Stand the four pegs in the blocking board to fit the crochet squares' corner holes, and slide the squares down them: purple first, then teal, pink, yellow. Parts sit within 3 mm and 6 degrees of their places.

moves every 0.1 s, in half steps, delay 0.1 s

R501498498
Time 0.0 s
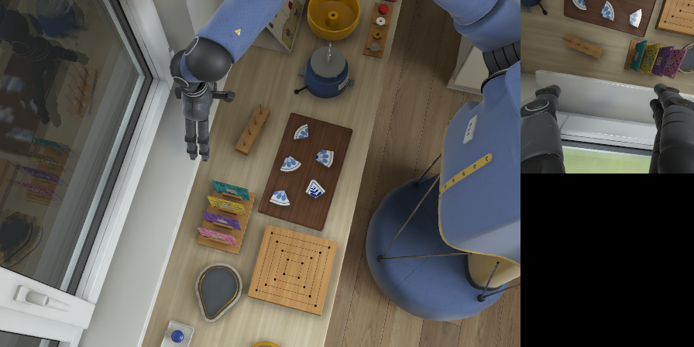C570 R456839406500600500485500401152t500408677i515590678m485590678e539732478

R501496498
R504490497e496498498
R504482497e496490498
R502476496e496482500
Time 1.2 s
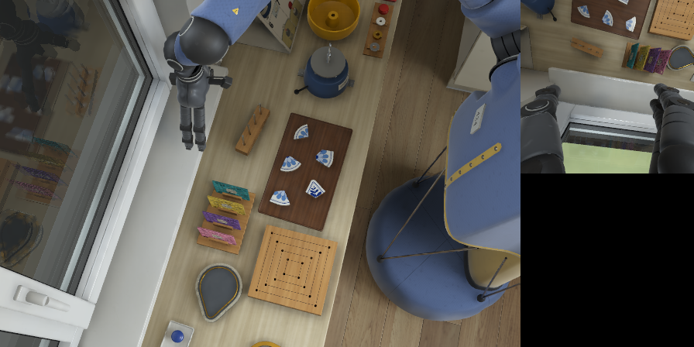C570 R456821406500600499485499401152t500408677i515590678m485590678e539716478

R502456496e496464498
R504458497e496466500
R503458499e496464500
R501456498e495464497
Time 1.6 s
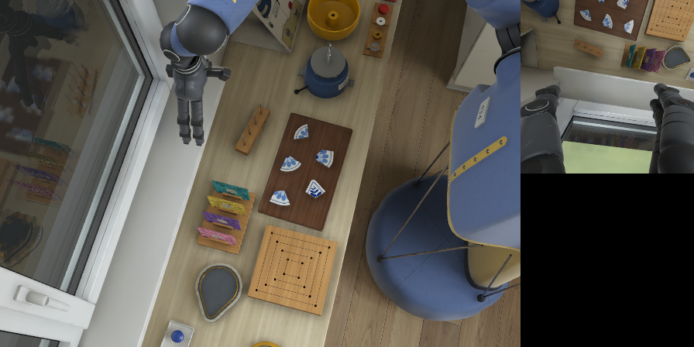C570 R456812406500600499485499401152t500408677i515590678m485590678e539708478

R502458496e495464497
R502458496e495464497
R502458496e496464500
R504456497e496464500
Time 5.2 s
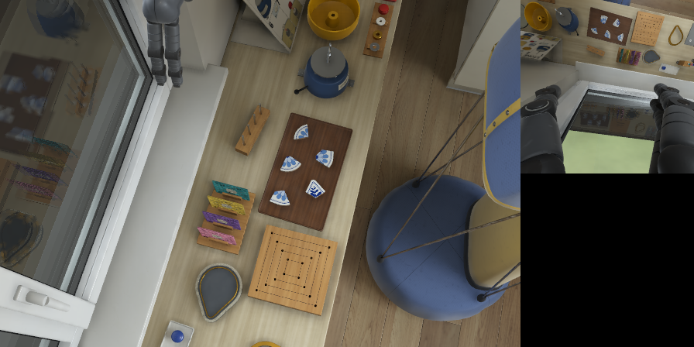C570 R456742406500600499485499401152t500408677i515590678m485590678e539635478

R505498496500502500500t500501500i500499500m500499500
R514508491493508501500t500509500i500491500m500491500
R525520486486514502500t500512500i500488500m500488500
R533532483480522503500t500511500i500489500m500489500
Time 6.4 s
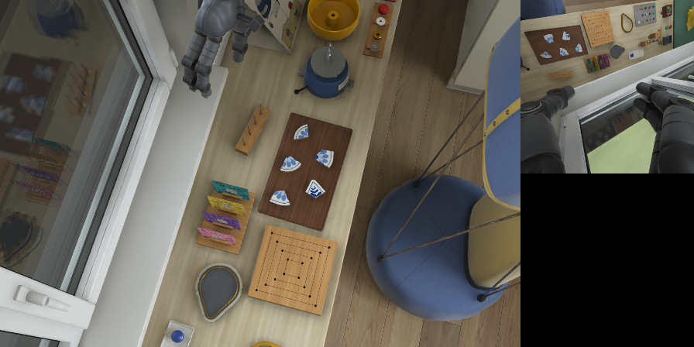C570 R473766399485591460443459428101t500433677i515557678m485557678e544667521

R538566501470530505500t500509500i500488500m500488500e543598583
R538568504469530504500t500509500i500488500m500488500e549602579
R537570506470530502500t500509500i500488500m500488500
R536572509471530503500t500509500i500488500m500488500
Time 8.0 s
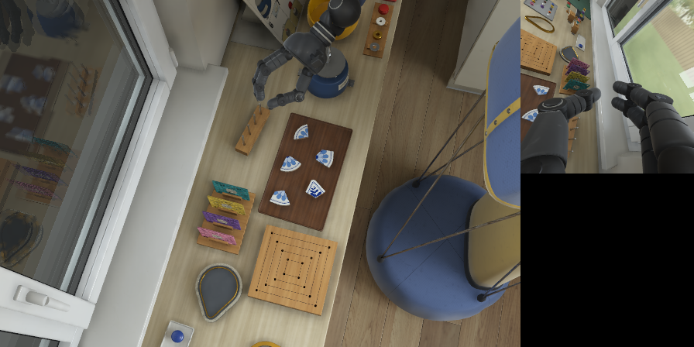C570 R495826416430541442432438538017t500479676i515518677m485518677e589748562

R517566529472530506500t500499501e538588488
R517568529472532506500e533594479
R516566531472532506500i500501500m500501500e529592474
R514564530472532506500e525590470
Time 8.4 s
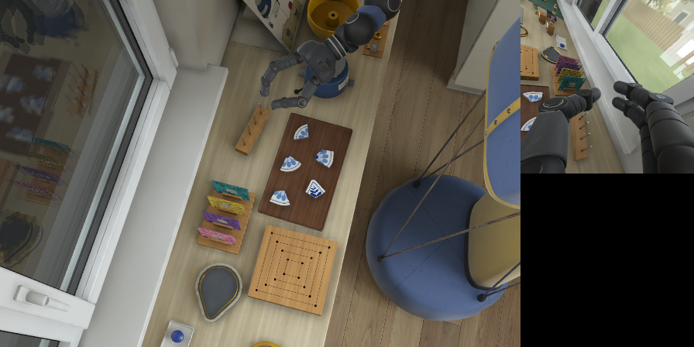C570 R499842424416527454446449567020t500478677i515520678m485520678e598771559

R513560527472532506500e521590464
R510558525472532506500e518590460
R509552522470532505500e517590455
R509550522471532503500e517588450
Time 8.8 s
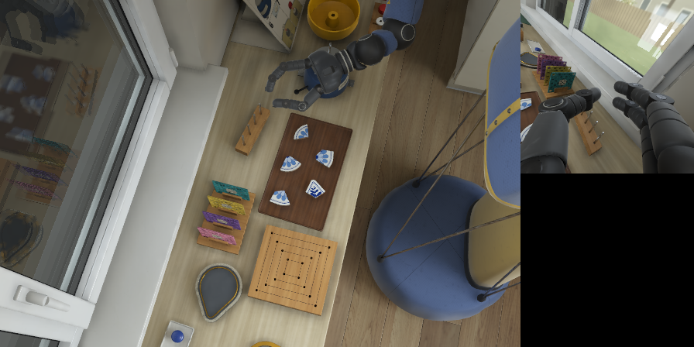C570 R500854431407518467462462585020t500478677i515521678m485521678e601785553

R508546520473532504500e516584447
R504538513472532506500e514584442
R504532509472534506500e512582438
R502526505473532504500e517580437
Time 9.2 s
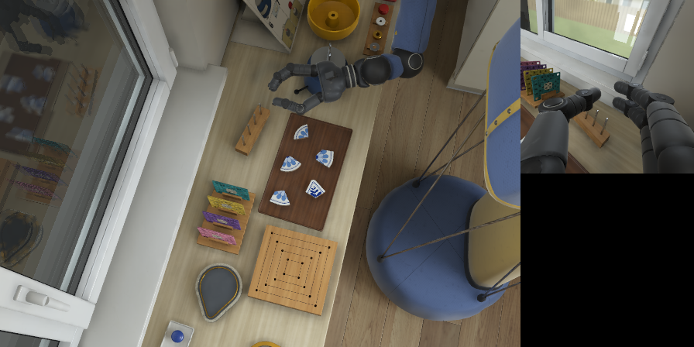C570 R502864436401510489487483598020t500478677i515521678m485521678e606806539

R502524501473532504500e538586434
R500524500476528503500e556584435
R501532498486518502500e557564451
R501538498495508502500e546540467
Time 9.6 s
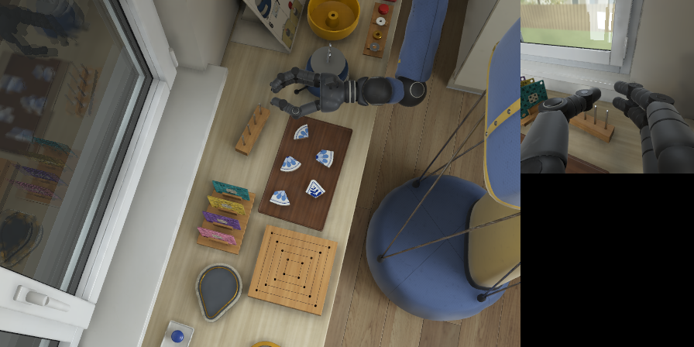C570 R502869438400508505505499600020t500478677i515521678m485521678e613819529

R500532496e533526479
R499520497e526514489
R500514496e523510494
R502508496e518506496
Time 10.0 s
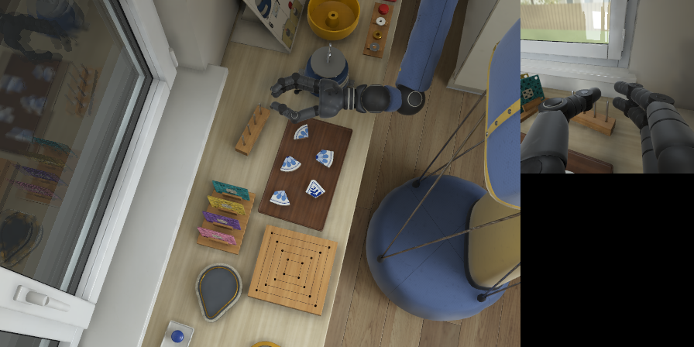C570 R502876438400507507507500600020t500478677i515521678m485521678e621826524

Re512502499
hold
hold
hold
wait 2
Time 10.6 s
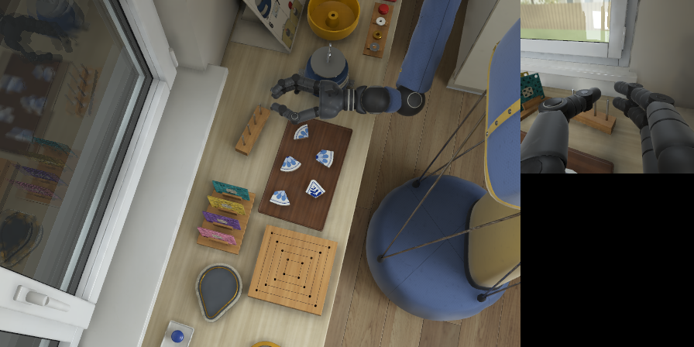C570 R502877438400507506507500600020t500478677i515521678m485521678e624827523

hold
hold
hold
R502496496
hold
R502496496
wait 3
Re515504501
Re537512494
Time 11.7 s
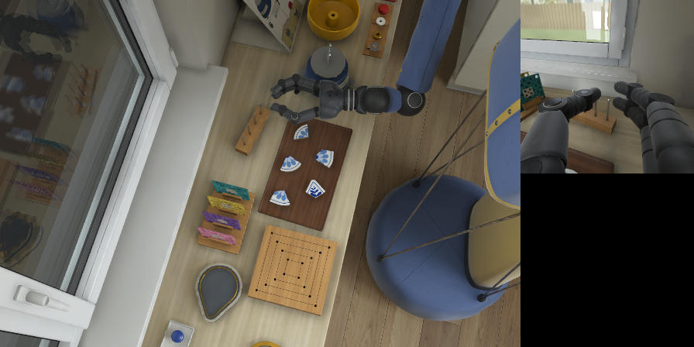C570 R502876438400507507507500600020t500478677i515521678m485521678e625828523

Re552516491
Re556516488
Re556516484
R501496498e556516484
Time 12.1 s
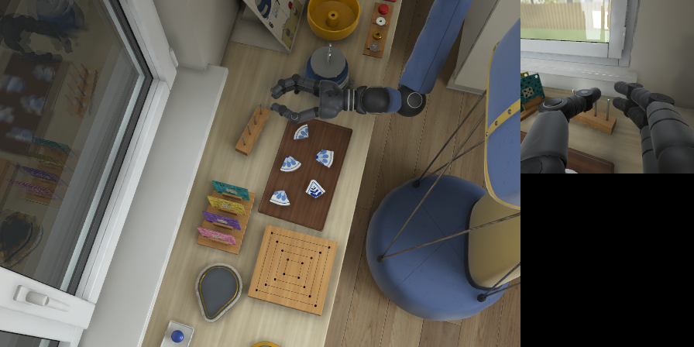C570 R502877437400507507507500600020t500478677i515521678m485521678e633831520

Re555516481
Re554516478
Re553514476
Re554514474
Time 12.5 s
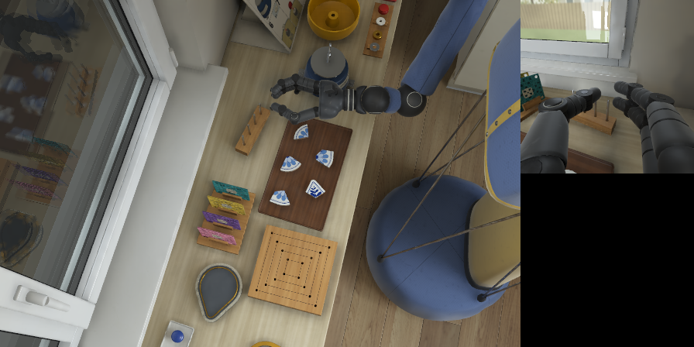C570 R502876437401508507507500600020t500478677i515521678m485521678e645835515

Re553516471
Re552516468
R501496498e551514466
Re552514464
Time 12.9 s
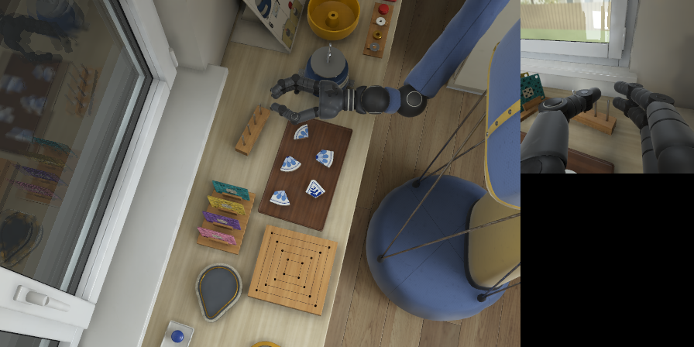C570 R502877437401508507507500600020t500478677i515521678m485521678e656839508

Re552514460
Re552514457
Re548514455
Re546514454
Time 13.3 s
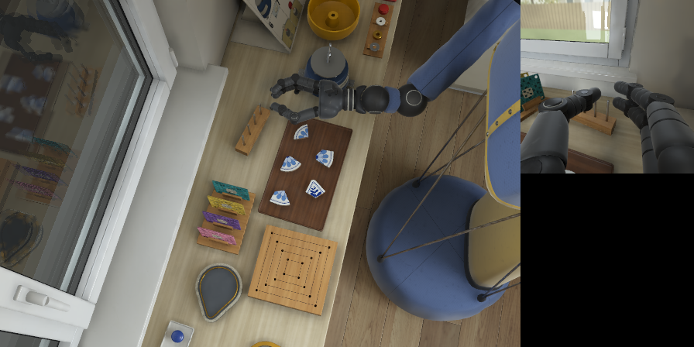C570 R502877437401508506506500600020t500478677i515521678m485521678e670843496

R503496499e545512451
Re532506465
hold
hold
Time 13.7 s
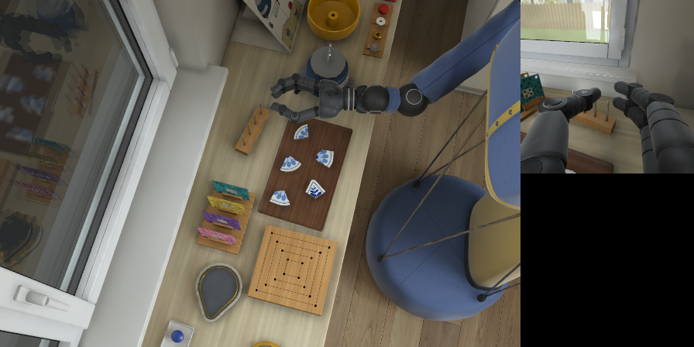C570 R502876437400508506506500600020t500478677i515521678m485521678e676845489

hold
hold
hold
R491522500
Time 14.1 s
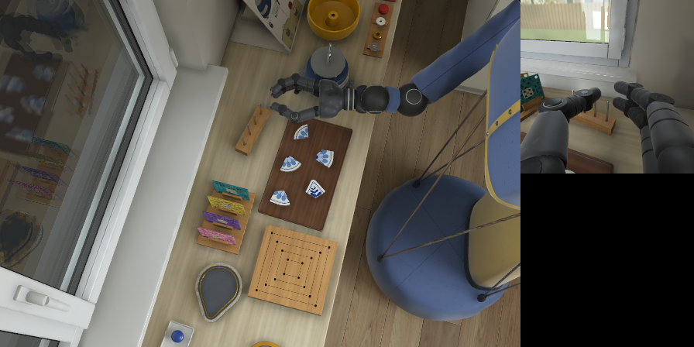C570 R502876437400508506506500600020t500478677i515521678m485521678e676845489

R480546503502500501500
R475556505
R475554505
R473544504
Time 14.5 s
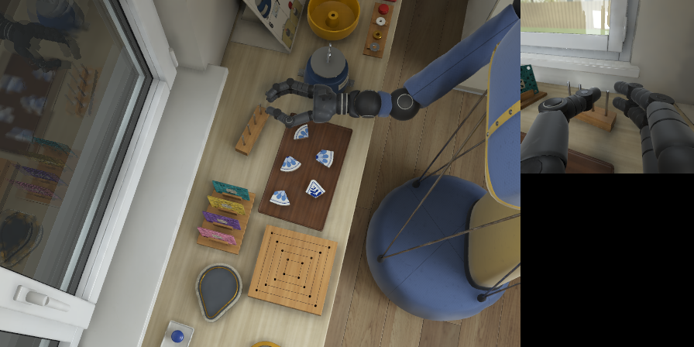C570 R497888439400507506506500600020t500478677i515521678m485521678e672847485

R471530503500500500500e469510491
R475514501e472508497
R480506499e481504497
Re489502499
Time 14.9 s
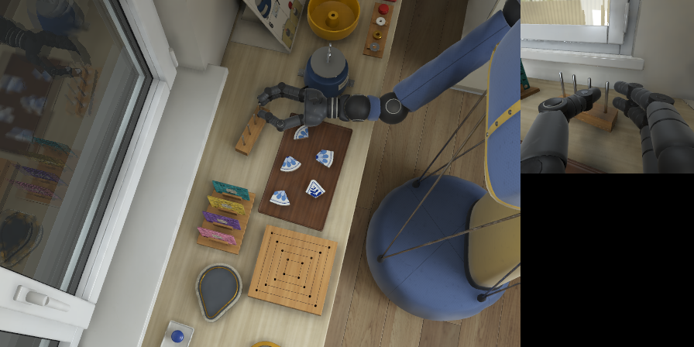C570 R492893439400506507507500600020t500478677i515521678m485521678e667849484

hold
hold
hold
R501498498
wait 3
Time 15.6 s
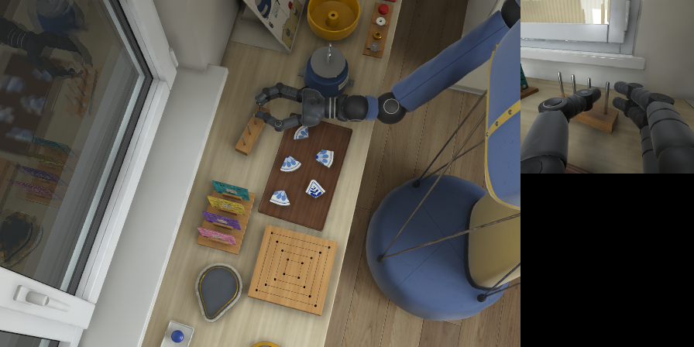C570 R491893439400507506506500600020t500478677i515521678m485521678e666849483

Rt500505500i500495500m500495500
hold
Rt500505500i500495500m500495500
Rt500505500i500495500m500495500
Rt500505500i500495500m500495500
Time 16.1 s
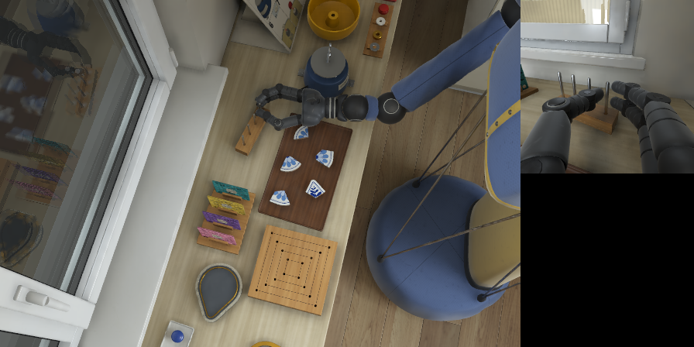C570 R491893439400507506506500600010t500483677i515516678m485516678e666849483

Rt500505500i500495500m500495500
Rt500505500i500494500m500494500
Rt500501499i500498499m500498499
Rt500504498i500497498m500497498
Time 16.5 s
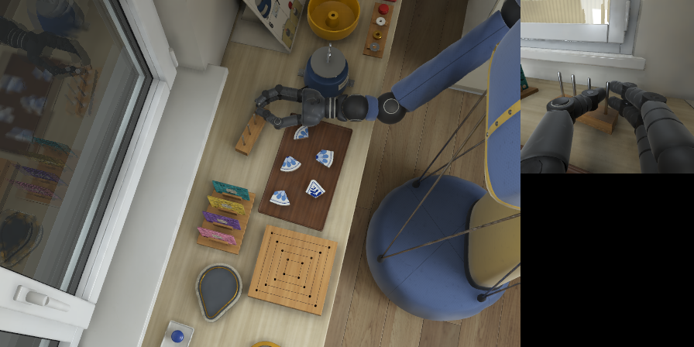C570 R491893439400507506506500600003t500486677i515512679m485512679e666849483

Rt500507496i500495497m500495497
hold
Rt500507497
hold
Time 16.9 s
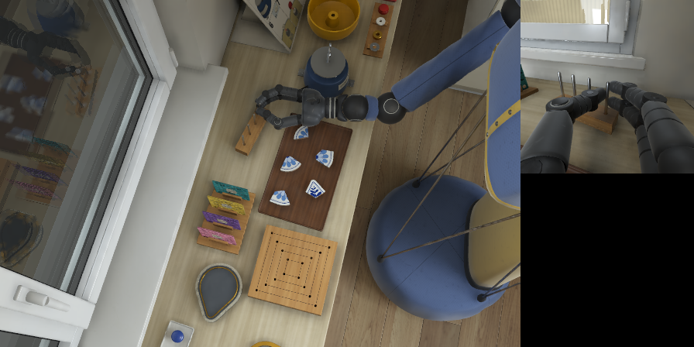C570 R491893439400507506506500600002t500487676i515511678m485511678e666849483

hold
R501488498t500509497i500493498m500493498
R501476498t500509496i500493497m500493497
R501462498
R505454494t500509496
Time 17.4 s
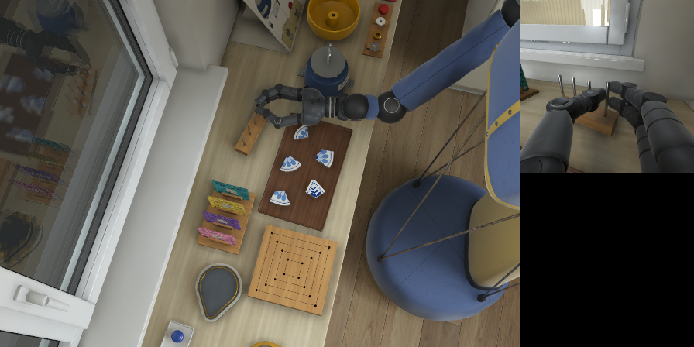C570 R491891439400507506506500600001t500488676i515511678m485511678e666849484

R518460473500496500500e512492515
R530474446502490501500e516492513
R535482415502488501500e514498494
R532482390500486500500e509506478
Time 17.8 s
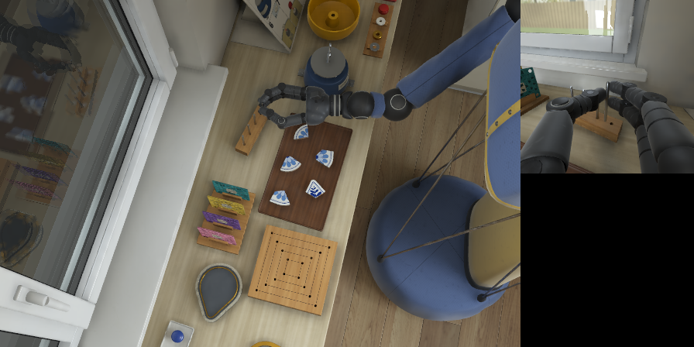C570 R495883431400507502502499600001t500488676i515511678m485511678e670848485

R524484380500488500500e502512465
R518486379500488500500e494516459
R512488376500488500500e489518452
R508490376500488500500e486518448
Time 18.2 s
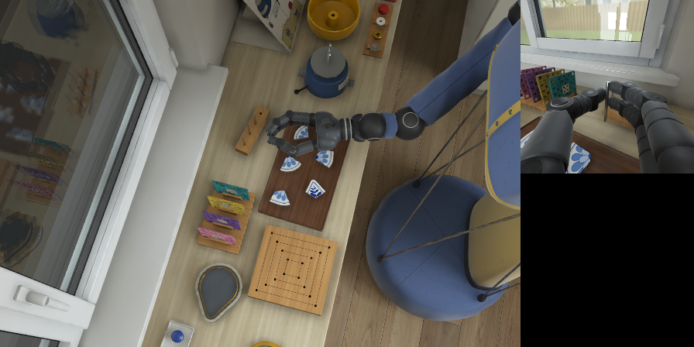C570 R500880405401508493493500600001t500488676i515511678m485511678e669851475

R505490377500488500500e481518445
R505492377500490500500e478516442
R502492375500490500500e476516438
R499492376500488500500e474514437
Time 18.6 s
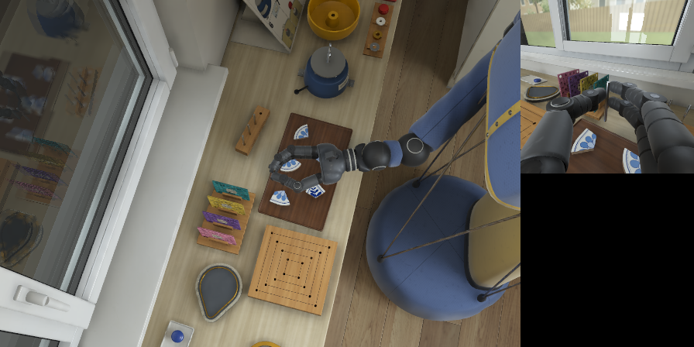C570 R501879382401508487486500599001t500488676i515511678m485511678e666854465

R499494376500488500500e473514439
R499496376500488500500e469512437
R498498377501490498500e468510436
R497498375501488498500e465506437
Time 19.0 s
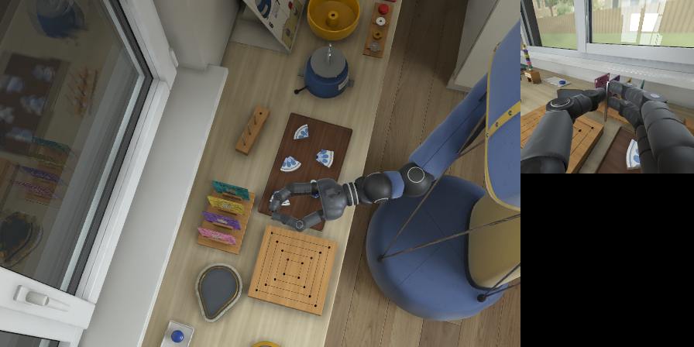C570 R501878354403507479479500598001t500488676i515511678m485511678e660858450

R496500377500486500500e463504441
R498502382500484500500e462504447
R499508401501484498500e465502464
R501514428501486498500e470500480
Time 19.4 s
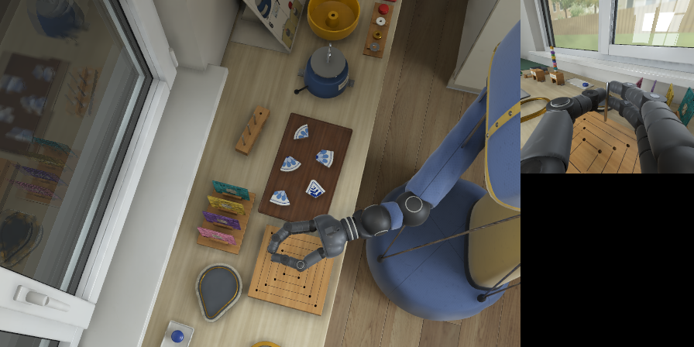C570 R500878328405507470470500595001t500488676i515511678m485511678e652859435

R501518462
R502514488
hold
R501500498500498500500
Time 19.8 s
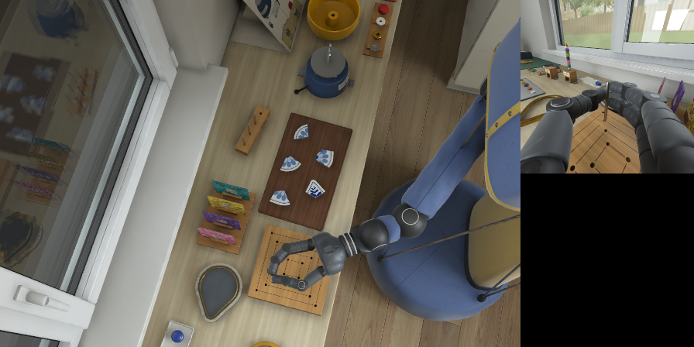C570 R500882318407508465464499593001t500488676i515511678m485511678e649859432

hold
hold
hold
hold
hold
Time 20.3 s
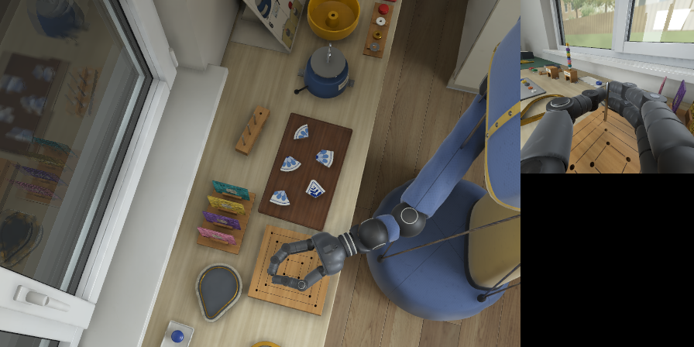C570 R500882318407508464464500593001t500488676i515511678m485511678e648859432

R502510501501500498500
R504520502
R504520502
R504516502503502499500
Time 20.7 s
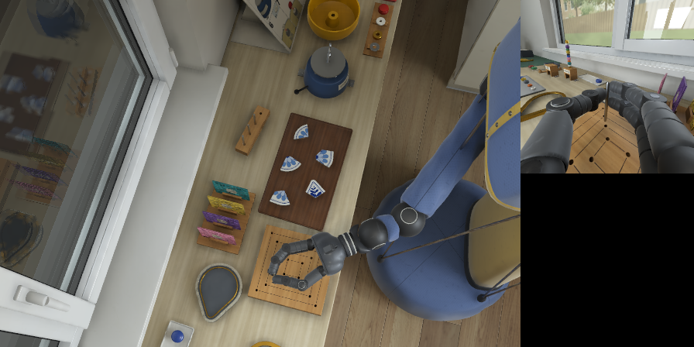C570 R500885318407509464464500593001t500488676i515511678m485511678e649859432

R502512501
R501508498500500500500
R501508498
R501506498
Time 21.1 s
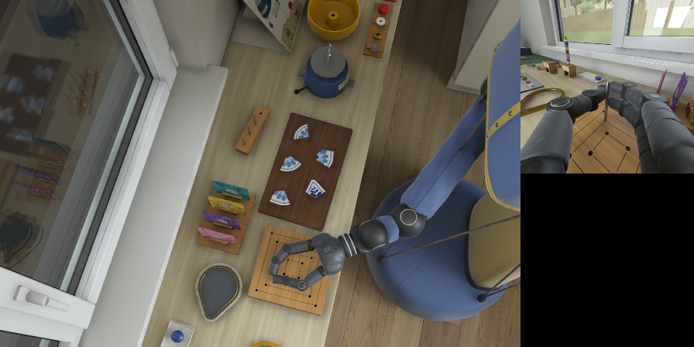C570 R500888319407509464464499593001t500488676i515511678m485511678e649859432

R501502498
hold
hold
R501496498
R501490498
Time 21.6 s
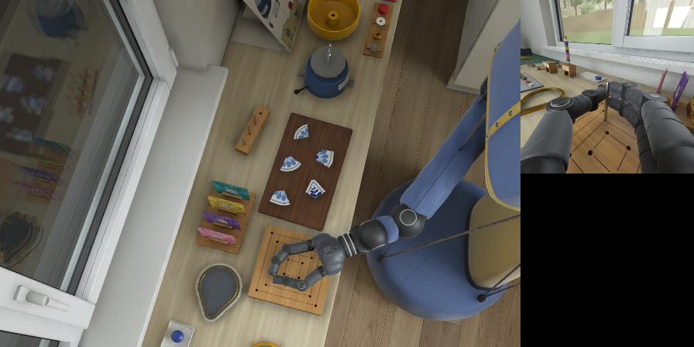C570 R500888319407509464464499593001t500488676i515511678m485511678e649859431

R501484498
R503484499
R503490499
R501496498
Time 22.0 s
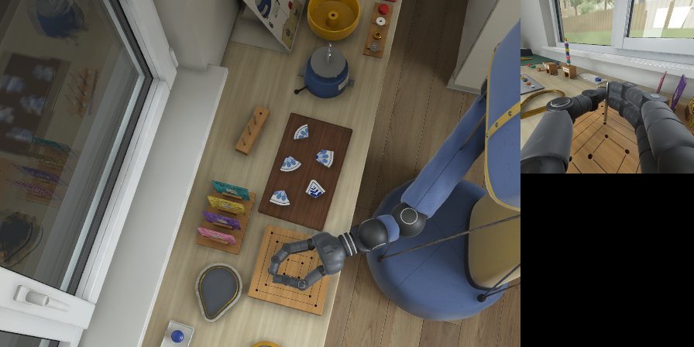C570 R500885319407509464464499593001t500488676i515511678m485511678e649859432

hold
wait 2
R502506496498500504500e491502504
R502512496499500506500e489502503
R501512498
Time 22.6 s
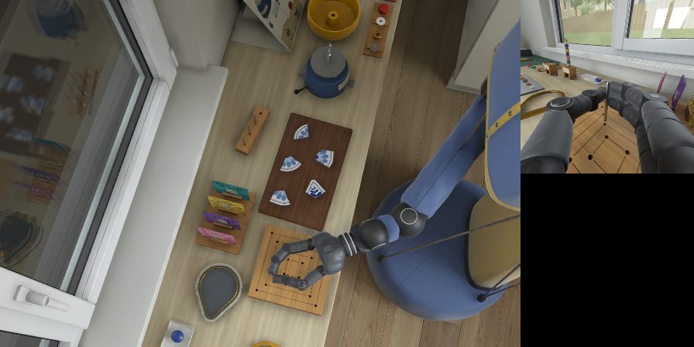C570 R500886319407508464464499593001t500488676i515511678m485511678e649859432

R501508498499500502500
R504508497
R504506497
hold
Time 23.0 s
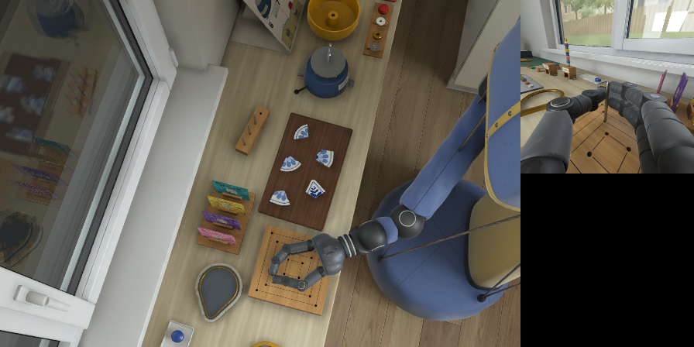C570 R500889319407506464464499593001t500488676i515511678m485511678e648859432

hold
hold
R501506498
R501514498
R501516498
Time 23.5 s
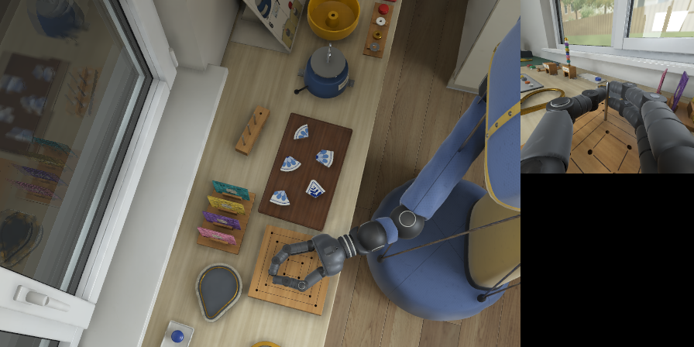C570 R500890319407506464464499593001t500488676i515511678m485511678e648859431

R501514498
hold
hold
hold
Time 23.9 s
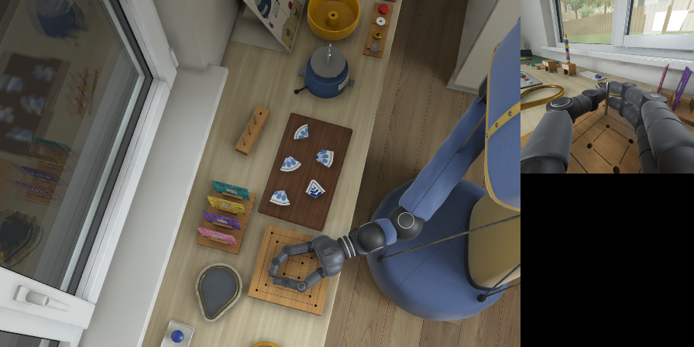C570 R500892319407506464464499593001t500488676i515511678m485511678e648859431

R502500496t500505498i500497499m500496499
Rt500499500i500499500m500499500
Rt500498500i500501500m500502500
Rt500497500i500503500m500503500
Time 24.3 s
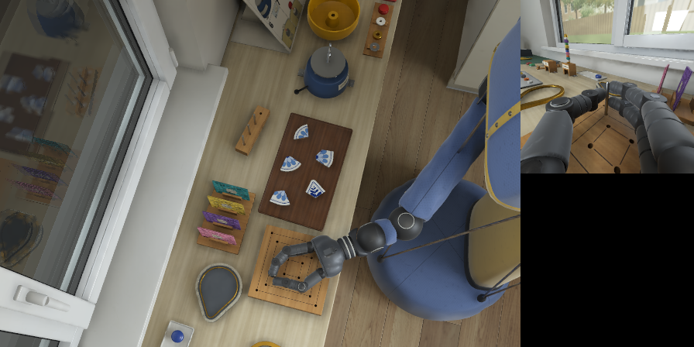C570 R500893319407506464464499593003t500486676i515512678m485512678e648859431

Rt500497500i500504500m500504500
Rt500493500i500507500m500507500
Ri500506500
Ri500505500
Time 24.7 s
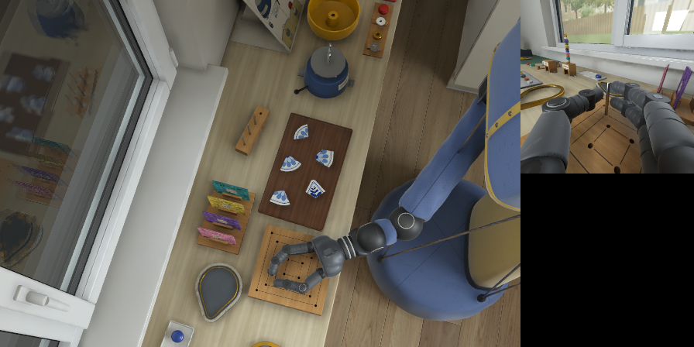C570 R500893318407506464464499593014t500481677i515517678m485517678e648859431

Rm500502500
hold
hold
hold
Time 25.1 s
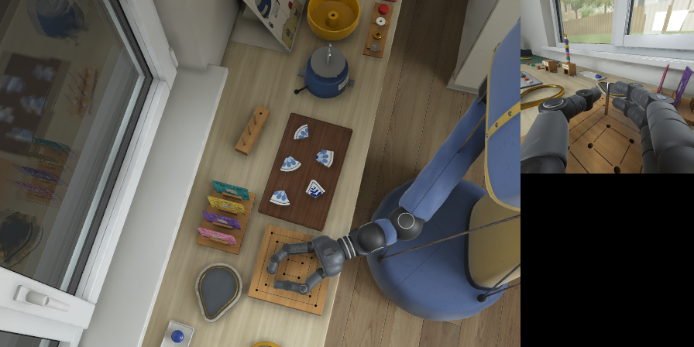C570 R500893318407506464464499593020t500478676i515520678m485520678e648859431

R506496501
R514490503
R524478506
R531464509
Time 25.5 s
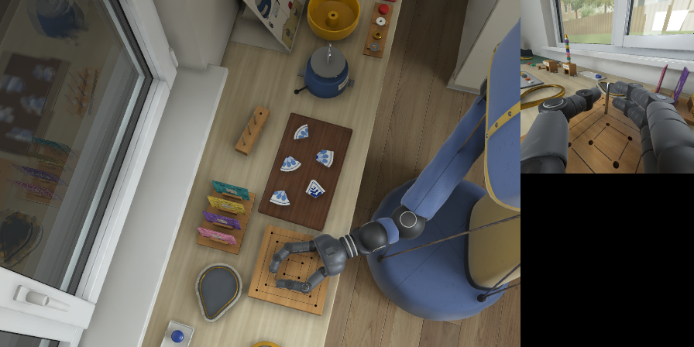C570 R503890320407506464464499593020t500478676i515520678m485520678e650859432

R529452522500502500500
R519446541500506500500e527498534
R504450570499508502500e524498546
R494468598499512502500e524496558
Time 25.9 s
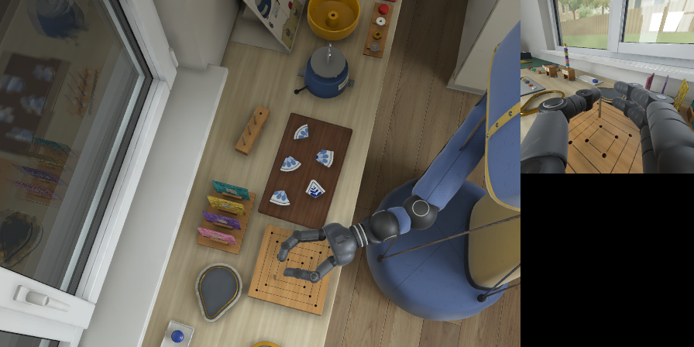C570 R507881326406507467466500594020t500478676i515520678m485520678e655859437

R489484618500512500500
R489492622500510500500
R489496622499510502500e519490573
R488498624501510503500e514488573
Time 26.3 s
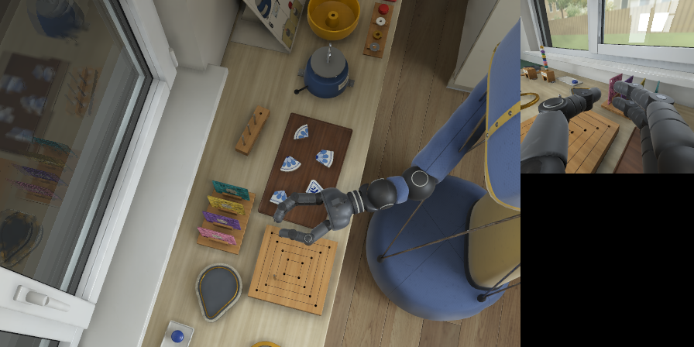C570 R504878356404507475474500597020t500478676i515520678m485520678e661857456

R486498623502510501500e515486571
R487500621500510500500e515482571
R487500621500510500500e513482570
R489502622500510500500e514480568
